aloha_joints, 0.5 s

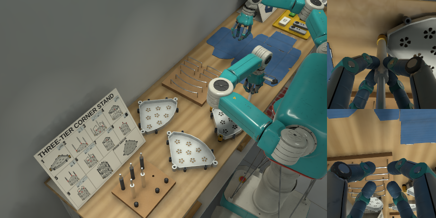R joints 63 76 -44 96 105 -89 -90, 478 -349 200, 6 30 -95, -57 79 22, 25, tips 0 -19 123, 19 0 123, 0 19 123, -19 0 123. L joints 95 6 -72 94 -90 90 -121, 291 -107 127, -1 -1 -100, -68 74 0, 10, tips 0 12 123, 12 0 122, 0 -12 122, -12 0 122. Torso joints 404. Camera 81 1000 1268, 34 -53 -77, -85 -53 0
[1.667, 0.098, -1.261, 1.641, -1.571, 1.563, -2.108, 0.08, 0.000, 0.012, 0.123, 0.012, 0.000, 0.122, 0.000, -0.012, 0.122, -0.012, 0.000, 0.122, 1.098, 1.334, -0.770, 1.675, 1.830, -1.562, -1.567, 0.20, 0.000, -0.019, 0.123, 0.019, 0.000, 0.123, 0.000, 0.019, 0.123, -0.019, 0.000, 0.123, 0.404]

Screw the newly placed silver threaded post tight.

[1.663, 0.097, -1.256, 1.645, -1.576, 1.571, -2.874, 0.00, 0.000, -0.001, 0.116, -0.006, 0.001, 0.112, 0.000, 0.005, 0.112, 0.006, 0.001, 0.112, 1.100, 1.334, -0.770, 1.674, 1.830, -1.563, -1.566, 0.20, 0.000, -0.019, 0.123, 0.019, 0.000, 0.123, 0.000, 0.019, 0.123, -0.019, 0.000, 0.123, 0.404]
